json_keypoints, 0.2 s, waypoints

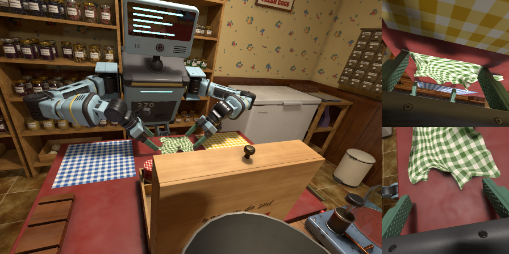R 454 -63 29, -2 68 -74, 100 2 -1, 102. L 451 124 16, 1 -69 -73, 100 1 0, 100. Base. Camera 1152 -178 468, -83 34 -45, 33 94 11
{"right": {"points": [456.3, -144.2, 117.1, 393.2, -64.0, 29.2, 515.1, -61.9, 28.2]}, "left": {"points": [450.1, 206.0, 103.5, 510.7, 124.2, 16.2, 390.9, 123.0, 16.4]}, "base": [0.0, 0.0, 0.000]}

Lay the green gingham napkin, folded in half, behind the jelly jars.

{"right": {"points": [456.9, -137.2, 119.8, 413.1, -58.7, 29.6, 498.1, -58.8, 28.4]}, "left": {"points": [452.6, 207.0, 95.2, 514.8, 128.0, 5.9, 393.4, 124.3, 7.2]}, "base": [-0.4, 0.0, 0.000]}
